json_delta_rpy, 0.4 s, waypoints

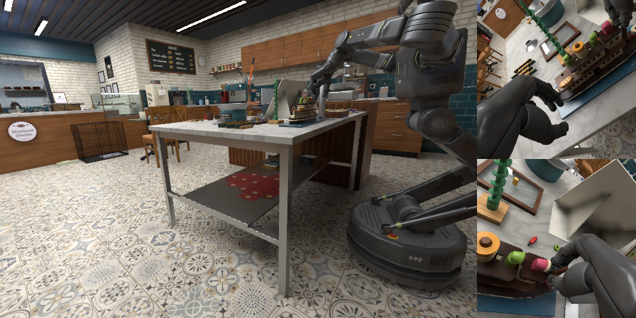R 510 -13 915, 1 -3 -100, 85 -52 2, 2, tips 15 38 124, 24 53 125, 6 58 125, -10 42 56, -22 41 51. L 461 230 950, 0 -1 -100, -94 34 -1, 25, tips 15 -27 125, 24 -67 125, 6 -67 125, -10 -41 66, -22 -39 59. Base. Camera 404 1300 934, 40 -88 -27, -91 -40 -4

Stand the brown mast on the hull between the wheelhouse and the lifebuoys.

{"right": {"position": {"x": 0.1, "y": 0.7, "z": -2.3}, "grip": 0.06, "thumb": {"thumb_x": -0.1, "thumb_y": -1.1, "thumb_z": -0.1}, "index": {"index_x": 0.0, "index_y": 1.1, "index_z": 0.0}, "middle": {"middle_x": 0.0, "middle_y": 2.2, "middle_z": 0.1}, "ring": {"ring_x": 0.0, "ring_y": -0.8, "ring_z": 0.0}, "little": {"little_x": 0.5, "little_y": -0.4, "little_z": 0.8}}, "left": {"position": {"x": -0.1, "y": 0.2, "z": 0.1}, "thumb": {"thumb_x": -0.1, "thumb_y": -0.2, "thumb_z": 0.0}, "index": {"index_x": 0.2, "index_y": 0.0, "index_z": 0.3}, "middle": {"middle_x": 0.0, "middle_y": 0.7, "middle_z": 0.0}, "ring": {"ring_x": -0.1, "ring_y": 0.0, "ring_z": -0.3}, "little": {"little_x": 0.2, "little_y": -0.1, "little_z": 0.0}}, "base": {"forward": 0.1, "left": -0.1, "turn_left": 0.0}}
